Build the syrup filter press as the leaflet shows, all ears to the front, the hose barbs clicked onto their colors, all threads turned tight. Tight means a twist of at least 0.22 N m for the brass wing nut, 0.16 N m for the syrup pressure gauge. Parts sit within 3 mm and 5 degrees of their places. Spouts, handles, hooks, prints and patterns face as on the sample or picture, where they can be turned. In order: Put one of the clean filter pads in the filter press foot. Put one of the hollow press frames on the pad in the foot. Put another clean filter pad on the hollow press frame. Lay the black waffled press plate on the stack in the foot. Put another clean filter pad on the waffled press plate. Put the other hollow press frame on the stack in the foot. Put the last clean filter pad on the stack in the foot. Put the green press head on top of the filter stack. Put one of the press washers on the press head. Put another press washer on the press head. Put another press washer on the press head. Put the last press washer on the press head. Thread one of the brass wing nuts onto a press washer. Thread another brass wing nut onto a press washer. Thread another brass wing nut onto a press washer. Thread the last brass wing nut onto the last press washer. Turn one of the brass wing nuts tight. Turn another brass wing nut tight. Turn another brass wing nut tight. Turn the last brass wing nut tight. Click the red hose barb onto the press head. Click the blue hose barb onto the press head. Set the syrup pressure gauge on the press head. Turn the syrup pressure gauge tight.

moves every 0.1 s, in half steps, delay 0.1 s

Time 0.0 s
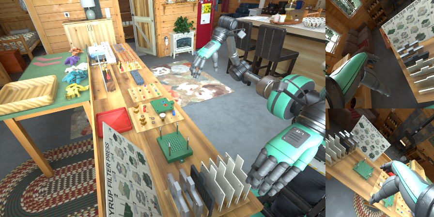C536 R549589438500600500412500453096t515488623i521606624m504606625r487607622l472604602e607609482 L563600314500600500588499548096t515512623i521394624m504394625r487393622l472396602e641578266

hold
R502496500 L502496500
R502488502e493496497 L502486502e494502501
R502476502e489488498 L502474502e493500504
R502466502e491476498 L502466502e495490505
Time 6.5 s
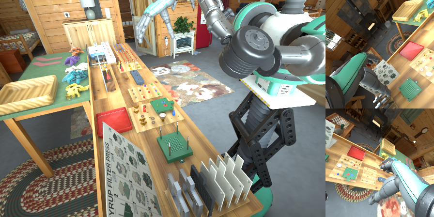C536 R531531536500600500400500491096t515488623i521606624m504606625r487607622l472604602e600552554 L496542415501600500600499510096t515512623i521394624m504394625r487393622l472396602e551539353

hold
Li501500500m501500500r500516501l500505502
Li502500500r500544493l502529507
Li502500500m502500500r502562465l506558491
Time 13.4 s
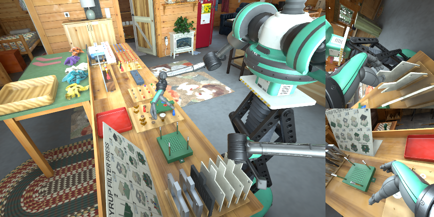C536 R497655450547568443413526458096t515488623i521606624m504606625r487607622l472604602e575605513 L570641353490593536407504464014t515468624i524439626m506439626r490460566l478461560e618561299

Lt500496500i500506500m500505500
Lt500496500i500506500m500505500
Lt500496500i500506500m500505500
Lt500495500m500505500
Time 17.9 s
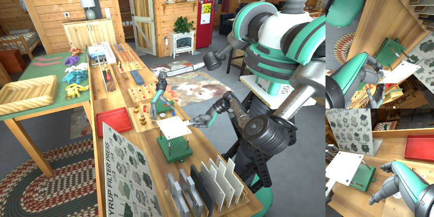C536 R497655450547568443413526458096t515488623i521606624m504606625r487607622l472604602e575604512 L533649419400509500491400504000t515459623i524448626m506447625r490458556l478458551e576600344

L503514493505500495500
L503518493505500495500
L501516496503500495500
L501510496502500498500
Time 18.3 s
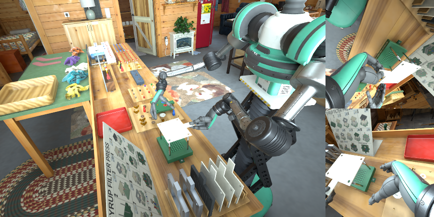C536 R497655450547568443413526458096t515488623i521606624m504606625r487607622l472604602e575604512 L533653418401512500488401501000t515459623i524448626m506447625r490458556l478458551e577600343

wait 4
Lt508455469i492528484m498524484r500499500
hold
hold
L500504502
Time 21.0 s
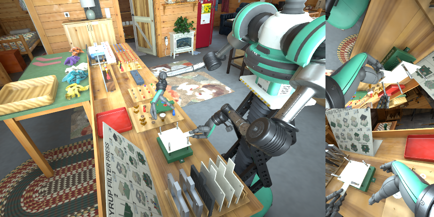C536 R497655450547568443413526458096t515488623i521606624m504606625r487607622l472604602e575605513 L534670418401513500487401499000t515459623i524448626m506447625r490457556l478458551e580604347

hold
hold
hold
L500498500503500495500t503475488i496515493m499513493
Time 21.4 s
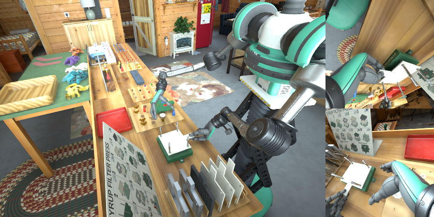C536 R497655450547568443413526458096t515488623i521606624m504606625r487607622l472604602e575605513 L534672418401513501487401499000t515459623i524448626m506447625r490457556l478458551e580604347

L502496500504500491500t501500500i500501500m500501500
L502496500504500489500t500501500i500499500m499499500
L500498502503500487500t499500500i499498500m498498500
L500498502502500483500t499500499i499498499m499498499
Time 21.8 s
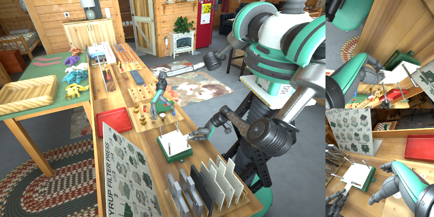C536 R497655450547568443413526458096t515488623i521606624m504606625r487607622l472604602e575605513 L534672418402521501479402496002t516462624i525446626m507445626r490457556l478458551e579603345

L498496502500500480500t499501499i499498499m500498499
L498496502496502472500t499508500i500490500m500492500r500501502l500501503
L497496503495502466500t500514500i500486500m500487500r500502506
L497496505494500464500t500513501i500487500m500487501l501502506
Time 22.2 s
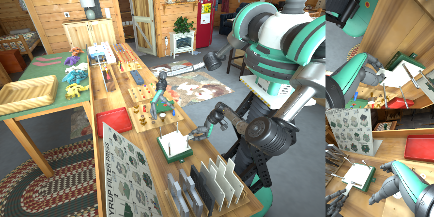C536 R497655450547568443413526458096t515488623i521606624m504606625r487607622l472604602e575605512 L534672418409540501460409498018t515469624i524437626m507437625r490459559l478459553e576600344

L502496508494500464500m500492500r500501503l500501503
L508496508496500464500r500500502l500500503
L516498509500500463500r500500502l500500502
L514504509500500461500
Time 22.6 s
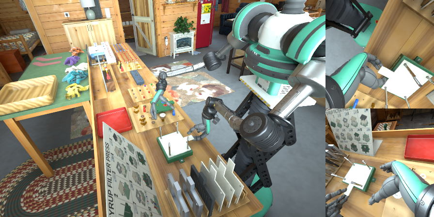C536 R497655450547568443413526458096t515488623i521606624m504606625r487607622l472604602e575605513 L536672420423564500436423500033t515478624i524429625m507429625r490459563l478460557e573598347

L507506505499500459500r500500502
L503490497500498461500r500500502l500500501
L504468491501496467500
L506438480501492477500r500500501
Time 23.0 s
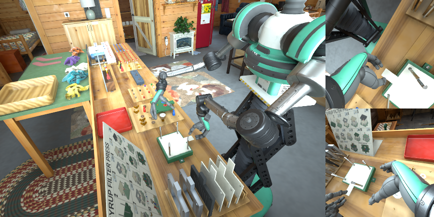C536 R497655450547568443413526458096t515488623i521606624m504606625r487607622l472604602e575605513 L538671420443582500418443500034t515478624i524429625m507429625r490459565l478460559e570596348

L506414472501490485500l501501501
L506406464499490488500
L502410454501490487500
L495420442503488487500
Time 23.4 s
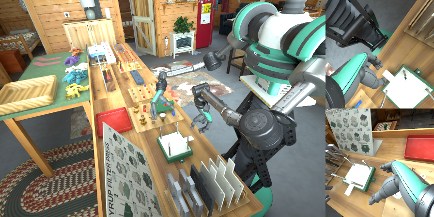C536 R497655450547568443413526458096t515488623i521606624m504606625r487607622l472604602e575605512 L540652412453588497412453493034t515478624i524429625m507429625r490460566l479461560e569590339

L486434427505488485500
R500500500 L479452413506490482500
L473466404508490482500
L472476402511490483500e530466442
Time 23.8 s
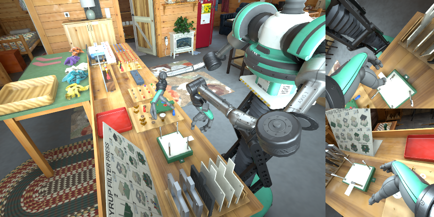C536 R497655450547568443413526458096t515488623i521606624m504606625r487607622l472604602e575605513 L536640395464593499408465484034t515478624i524429625m507429625r490460566l479461560e574583326

L470480402511490483500
L470480402511492483500
L471480404511492483500
L471482404508492482500
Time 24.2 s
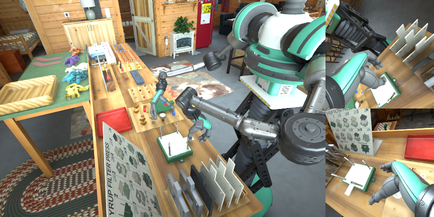C536 R497655450547568443413526458096t515488623i521606624m504606625r487607622l472604602e575605513 L530636374476597506406478475034t515478624i524429625m507429625r490460566l479461560e580577317

L472484402508492482500
L474490401511492483500
L474496401509492484500
L477504403509492484500
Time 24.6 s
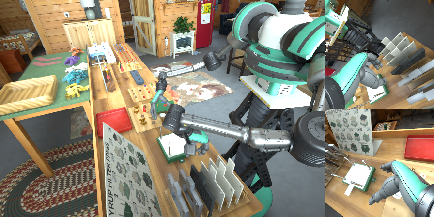C536 R497655450547568443413526458096t515488623i521606624m504606625r487607622l472604602e575605513 L525634352488599513406493468034t515478624i524429625m507429625r490460566l479461560e582574315

L478508409507492486500
L484510426506494489500
L488508447502498491500
L494504473501500496500
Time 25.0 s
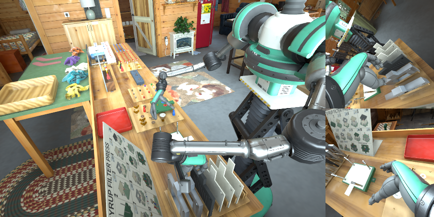C536 R497655450547568443413526458096t515488623i521606624m504606625r487607622l472604602e575605513 L521635336497598518407504464034t515478624i524429625m507429625r490460566l479461560e578574317

hold
L500500500
hold
hold
L498516502498500500500t500499500i500501500m500501500
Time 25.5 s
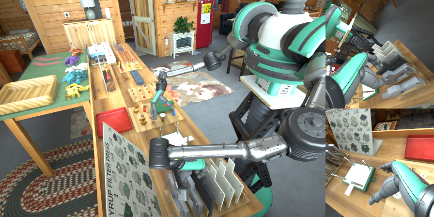C536 R497655450547568443413526458096t515488623i521606624m504606625r487607622l472604602e575605513 L521636335497598518407504464034t515478624i524429625m507429625r490460566l479461560e578574318

L497532505t501486497i499507498m500506498r500500499l500500499e493504508
L499538504498500500500t500498500i500502500m500502500r500500501l500499500
L498538500t500492498i500504499m500504499r499500500l500500499
L500538500t502477492i499512497m499511496r500500498l500500498
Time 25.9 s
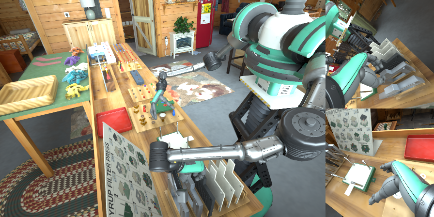C536 R497655450547568443413526458096t515488623i521606624m504606625r487607622l472604602e575605513 L521642335497599517407503464024t515471623i523433625m507432624r490460566l479461559e576576320

L500532500t500498500i500501500m500501500r500501500l500501500
L502518500t501488497i499505499m500505499r500500499l500500499
Lt500511503i501495502m500495503r500500502l500500502
Lt500512503m500494503
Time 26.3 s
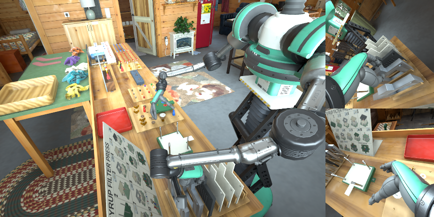C536 R497655450547568443413526458096t515488623i521606624m504606625r487607622l472604602e575605513 L520647335497599517407503464012t515465622i523437624m506437623r490460565l478461558e575577321

Lt500513503i501494502m500493503r500500501
Lt500504500i500499500
Lt500498499m500494501
Lt500493499i500504499m500500501
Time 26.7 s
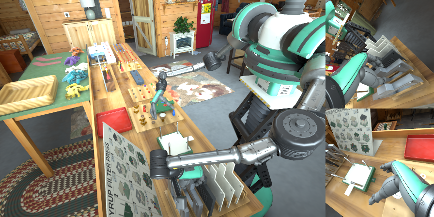C536 R497655450547568443413526458096t515488623i521606624m504606625r487607622l472604602e575605513 L520647335497599517407504464029t515477625i524432626m506435626r490460566l478461560e575577321

Lt500493500i500506500m500505500
Lm500505500
Lt500496500i500505500m500506499
Lt499500500i500506500m500506500
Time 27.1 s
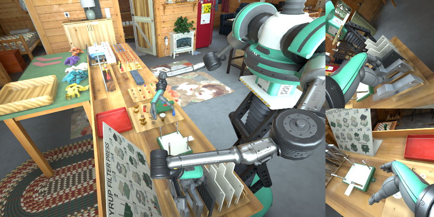C536 R497655450547568443413526458096t515488623i521606624m504606625r487607622l472604602e575605513 L521648335497599517407504464016t515469625i524438626m506439626r490460566l478461560e575577321

Li500506500m500501500
Li500506500
Lt501491498i499503499m500504498l501500499
Lt504468488i497513494m499515493r500499498l501500498
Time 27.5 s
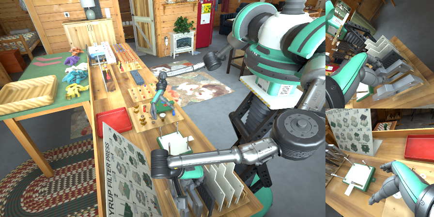C536 R497655450547568443413526458096t515488623i521606624m504606625r487607622l472604602e575605513 L521648335497599517407503464014t515471625i525443626m506441626r490460566l478461560e575577321

Lt507452472i495523487m498524486r500500497l501500497
Lt509447464i494528484m498527482r500500497
Lr500500497l501500497
Lt509449465i495529484m497528482r500500497
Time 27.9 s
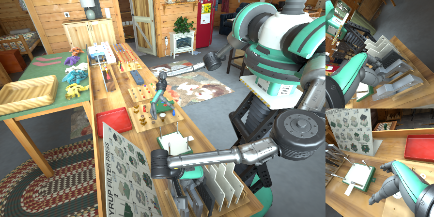C536 R497655450547568443413526458096t515488623i521606624m504606625r487607622l472604602e575605513 L521648335497599517407503464009t515467624i523443625m506443625r490460563l479461557e575577321

Lr500500497l500500498
Lr500500497l500500498
hold
Lm497528482r500499497l500499498
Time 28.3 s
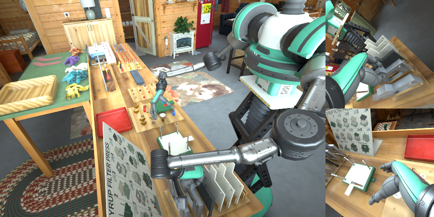C536 R497655450547568443413526458096t515488623i521606624m504606625r487607622l472604602e575605513 L521648335497599517407503464009t515467624i524443625m507443625r490460560l479461554e575577321

L500498500
hold
Lt508449465r499499499l500499499
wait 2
L498472502r500499499l500499499
L498444502
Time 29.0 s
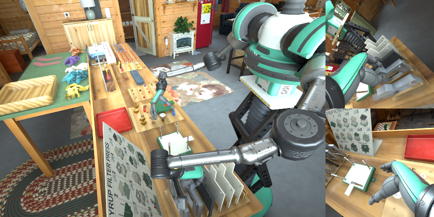C536 R497655450547568443413526458096t515488623i521606624m504606625r487607622l472604602e575605513 L521648335497599517407504464009t515467624i524443625m507443625r490459557l478459552e576577321

L499422504498500502500
L503416512497500507500
L505430540492502520500
L511450567486502532500e539478463
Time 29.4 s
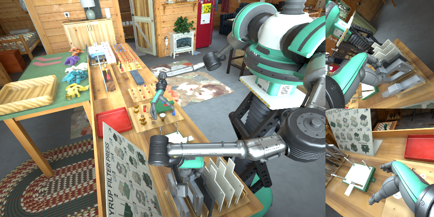C536 R497655450547568443413526458096t515488623i521606624m504606625r487607622l472604602e575605513 L520632337493599515407499464009t515467624i524443625m507443625r490458556l478458551e580572315

L514460583485504536500e536482469
L515466587484504538500e526488480
L513472589484504540500e518494488
L513476587484504540500e507496494
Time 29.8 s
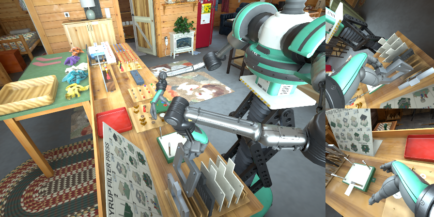C536 R497655450547568443413526458096t515488623i521606624m504606625r487607622l472604602e575604512 L522625354467594503410469469009t515467624i524443625m507443625r490458556l478458551e586569310

L513478585484504540500e497502503
L512484583484504540500e486506511
L512492581484504540500
L511502577484502540500
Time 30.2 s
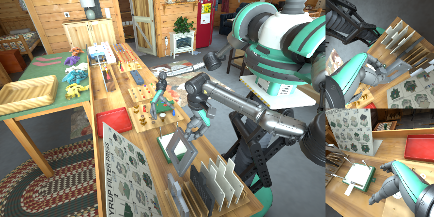C536 R497655450547568443413526458096t515488623i521606624m504606625r487607622l472604602e575605513 L523621372440580493423441477009t516467624i524443625m506443625r490458556l478458551e584571312

L510512576484502540500
L510520572484502540500
L509528568485502542500
L508538564483502543500
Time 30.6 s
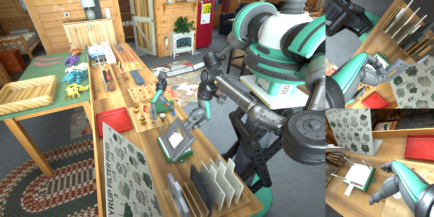C536 R497655450547568443413526458096t515488623i521606624m504606625r487607622l472604602e575605513 L524624388420558486444419486009t516467624i524443625m506444625r490458556l478458551e577578320

L507546562483502543500
L507552560485500542500
L507556558485500542500
L506558556483500543500
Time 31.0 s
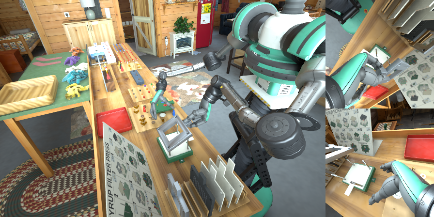C536 R497655450547568443413526458096t515488623i521606624m504606625r487607622l472604602e575605513 L525634401406529481471404497009t516467624i524443625m506444625r490458556l478458551e572589335

L506556556483500543500
L508554554484502540500
L510544545487502534500
L513534532490500527500
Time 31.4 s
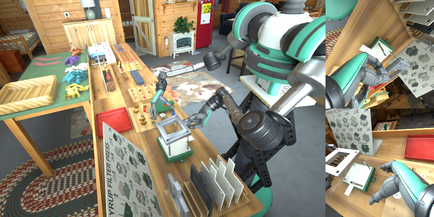C536 R497655450547568443413526458096t515488623i521606624m504606625r487607622l472604602e575605513 L526645414402499480499400507009t517467624i524443625m506444625r490458556l478458551e571599351

L510518516493500516500
hold
Lt505448465i494528485m498526484r500499500
hold
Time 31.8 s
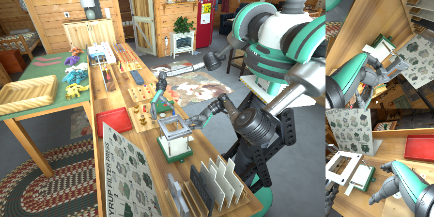C536 R497655450547568443413526458096t515488623i521606624m504606625r487607622l472604602e575605513 L527648417402490480508401511009t517467624i524443625m506444625r490458556l478458551e572601355

hold
hold
hold
L500504498
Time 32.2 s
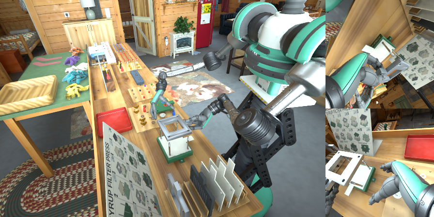C536 R497655450547568443413526458096t515488623i521606624m504606625r487607622l472604602e575605513 L527648417402490480508401511009t516467624i524443625m506444625r490457556l478458551e572601355

L499512496
L500516498
L500514498498498502500
L500508498
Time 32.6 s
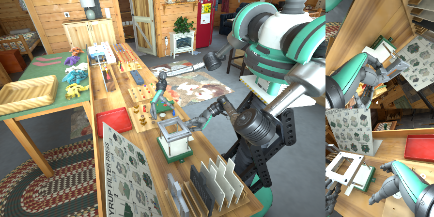C536 R497655450547568443413526458096t515488623i521606624m504606625r487607622l472604602e575605513 L527652416403490480507401511009t516467624i524443625m506444625r490457556l478458551e573602356

hold
hold
L502496500499500504500
hold
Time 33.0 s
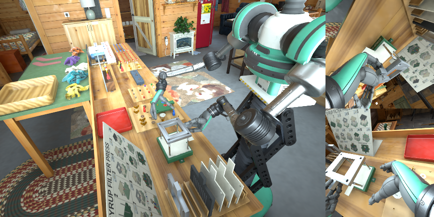C536 R497655450547568443413526458096t515488623i521606624m504606625r487607622l472604602e575605513 L527652416403490479508401511009t516467624i524443625m506444625r490457556l478458551e573602356

hold
hold
L500502502501500504500
L502506502
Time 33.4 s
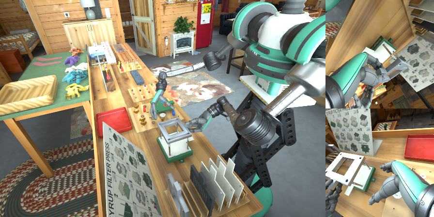C536 R497655450547568443413526458096t515488623i521606624m504606625r487607622l472604602e575605513 L527653416403489479508401511009t516467624i524443625m506444625r490457556l478458551e573602356

L502510502500500502500
L500512502500500500500
L500516500500500500500
L502518500500500500500
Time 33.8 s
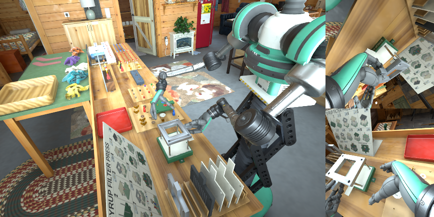C536 R497655450547568443413526458096t515488623i521606624m504606625r487607622l472604602e575605513 L527656416403491479507401510009t516467624i524443625m506444625r490457556l478458551e574603357

L502520500500500500500
L502520500500500500500
L500512500
hold
